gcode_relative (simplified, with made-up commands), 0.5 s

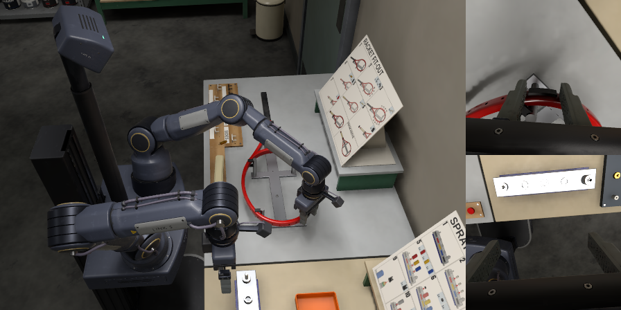R 307 -388 345, 0 0 -100, 0 -100 0, 110. L 579 -77 78, 0 0 -100, -75 -66 0, 41. Base. Camera 322 -901 1231, 2 70 -72, 100 -5 -3

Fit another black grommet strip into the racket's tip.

T2 G91 G1 X-7.5 Y34.5 Z33.8 A0.0 B0.0 C2.2 S43.9
